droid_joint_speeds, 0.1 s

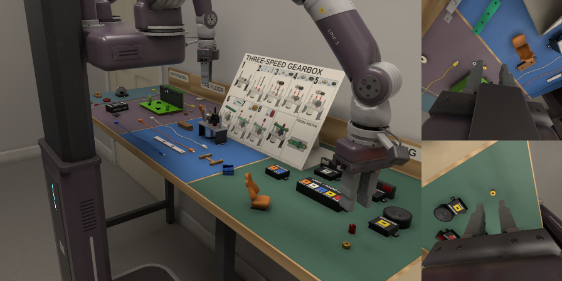R joints 76 77 2 61 1 40 -152, 183 -690 104, 0 1 -100, -97 26 0, 29. L joints -5 37 35 89 2 18 -46, 435 155 154, 0 -1 -100, -76 -65 0, 35. Torso joints 910. Base. Camera -404 -1040 464, 55 76 -36, 81 -58 1

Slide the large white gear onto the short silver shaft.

[0.02, 0.47, -0.04, -0.43, 0.00, -0.01, -0.02, 0.69, 0.53, 0.33, -0.23, -0.44, -0.04, 0.37, 0.08, 0.58, 0.001, 0.000, 0.000, 0.00]
